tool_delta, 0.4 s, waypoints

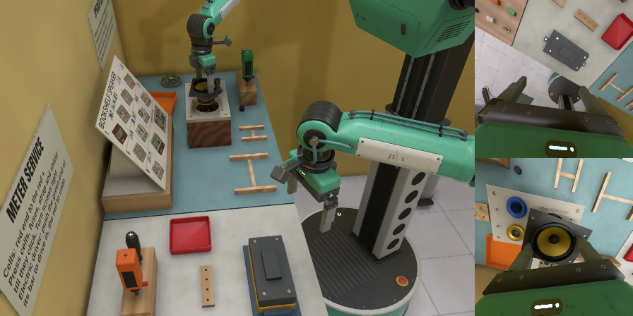R -124 729 1260, 0 100 -1, 47 -1 -88, 89. L 141 629 576, 0 100 0, -46 0 89, 110. Base. Camera 963, -1 65 76, 100 1 0

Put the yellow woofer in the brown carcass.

R506491517501500484490 L501500500500500500500 B500500500
